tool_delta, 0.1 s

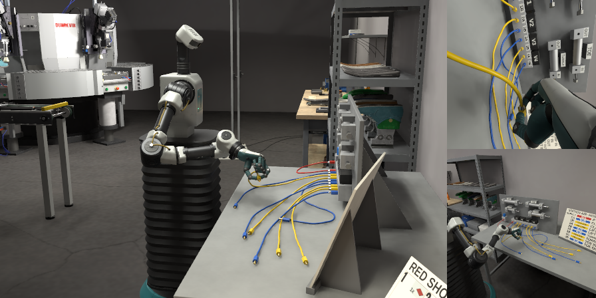R 136 543 1807, 15 75 -65, 99 -15 5, 3, tips 18 34 106, 18 58 108, 7 45 63, -10 43 55, -22 42 51. Base. Camera 651, 0 22 97, 100 1 0

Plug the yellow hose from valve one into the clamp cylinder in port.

R516534478483505492497t502519488i504482488m500500500r500500500l500500500 B500500500
